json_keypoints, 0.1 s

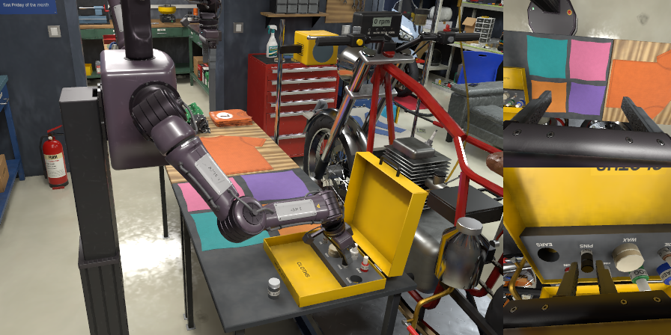R 617 -211 67, 42 4 -91, -9 100 0, 27. L 328 407 556, 0 0 -100, 0 100 0, 110. Base. Camera -23 -1205 897, 28 86 -42, 95 -30 2
{"right": {"points": [566.7, -215.7, 175.7, 619.3, -234.8, 67.0, 615.2, -188.2, 66.9]}, "left": {"points": [327.8, 407.4, 675.7, 327.6, 472.2, 555.6, 327.6, 342.2, 555.8]}, "base": [0.0, 0.0, 0.000]}

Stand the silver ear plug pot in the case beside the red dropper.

{"right": {"points": [563.7, -216.6, 204.9, 616.2, -235.6, 96.2, 612.2, -189.1, 96.1]}, "left": {"points": [327.8, 407.5, 675.7, 327.6, 472.3, 555.6, 327.6, 342.3, 555.7]}, "base": [0.0, -0.1, 0.000]}
